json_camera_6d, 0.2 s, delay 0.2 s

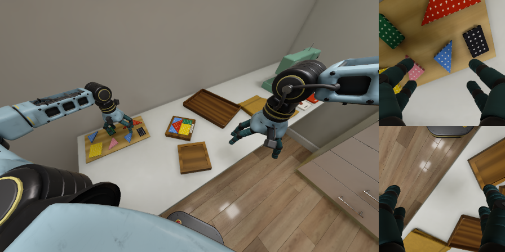R 209 57 412, 0 64 77, -92 -29 24, 112, tips 19 -66 131, 19 66 131, -19 66 131, -19 -66 131. L -348 15 651, 0 65 76, 100 -6 6, 76, tips 19 45 131, 19 -47 131, -19 -47 131, -19 47 131. Base. Camera 597, 0 -64 -76
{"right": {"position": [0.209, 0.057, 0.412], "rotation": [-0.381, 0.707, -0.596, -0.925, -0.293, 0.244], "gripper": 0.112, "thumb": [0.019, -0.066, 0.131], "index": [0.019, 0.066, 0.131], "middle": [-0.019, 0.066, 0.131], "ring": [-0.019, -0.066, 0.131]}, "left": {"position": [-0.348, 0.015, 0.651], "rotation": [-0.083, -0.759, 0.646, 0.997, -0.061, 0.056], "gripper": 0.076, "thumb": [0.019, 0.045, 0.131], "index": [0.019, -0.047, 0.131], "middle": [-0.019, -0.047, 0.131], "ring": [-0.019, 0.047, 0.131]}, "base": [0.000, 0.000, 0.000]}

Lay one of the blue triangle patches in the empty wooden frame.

{"right": {"position": [0.213, 0.058, 0.412], "rotation": [-0.380, 0.706, -0.597, -0.925, -0.290, 0.246], "gripper": 0.112, "thumb": [0.019, -0.066, 0.131], "index": [0.019, 0.066, 0.131], "middle": [-0.019, 0.066, 0.131], "ring": [-0.019, -0.066, 0.131]}, "left": {"position": [-0.349, 0.033, 0.673], "rotation": [-0.082, -0.762, 0.642, 0.997, -0.062, 0.054], "gripper": 0.043, "thumb": [0.019, 0.026, 0.131], "index": [0.019, -0.030, 0.131], "middle": [-0.019, -0.030, 0.131], "ring": [-0.019, 0.030, 0.131]}, "base": [0.000, 0.000, 0.000]}
